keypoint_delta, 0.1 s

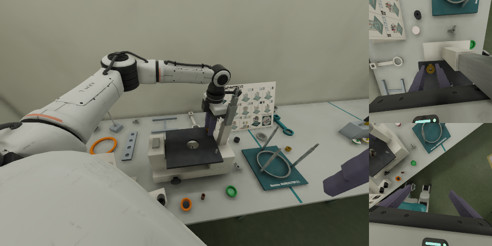R 287 200 36, 0 100 0, 81 0 -59, 128. L 116 419 416, 0 100 0, 22 0 -97, 32. Base. Head 36 42. Camera 1361, 0 67 74, 100 0 0

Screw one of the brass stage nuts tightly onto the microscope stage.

R500500500 L500500500483500512517500489 B500500500
